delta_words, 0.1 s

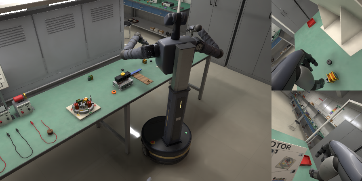R 592 894 2253, 6 89 45, -15 -44 89, 22, tips 15 21 124, 15 73 126, 6 43 74, -10 41 66, -21 39 59. L 113 1062 2183, 0 100 0, -75 0 -67, 26, tips 15 -19 124, 15 -75 125, 6 -43 74, -10 -40 66, -22 -39 59. Base. Camera 1997, 0 59 81, 100 -1 0

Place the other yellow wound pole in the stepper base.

R right 0 close 1t500499500i500500500m500500500r500500500l500500499 L down 11 tipaway 0 open 1t500500500m500500500r500500500l501500499 B500500500
